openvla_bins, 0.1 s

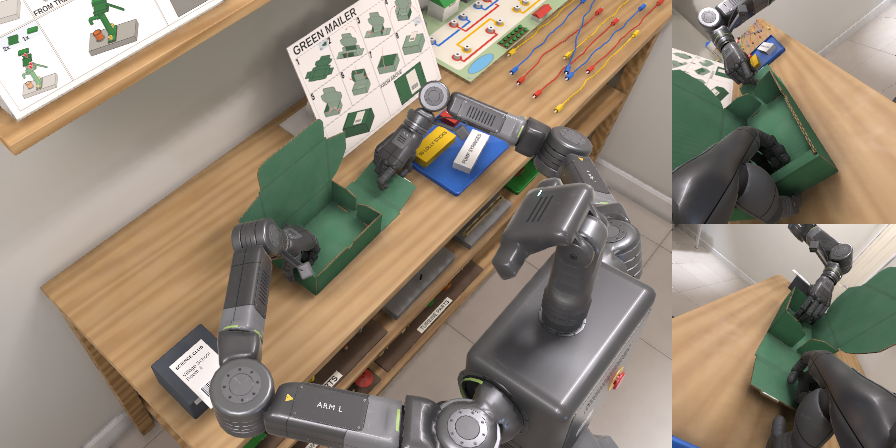R 133 -94 1547, -12 67 73, -69 47 -55, 28, tips 16 17 107, 16 77 108, 6 43 74, -10 40 66, -21 39 60. L -76 91 1394, -4 61 79, -62 60 -50, 41, tips 15 -19 124, 21 -75 126, 4 -74 125, -13 -75 122, -28 -78 109. Base. Camera 2018, 2 -59 -81

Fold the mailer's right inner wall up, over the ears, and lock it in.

125 130 125 126 127 130 77 129 127 128 128 128 128 128 128 128 128 128 128 128 128 128 128 128 128 128 128 128 114 128 128 128 128 128 127 128 128 128 128 128 128 128 128 128 128 128 128
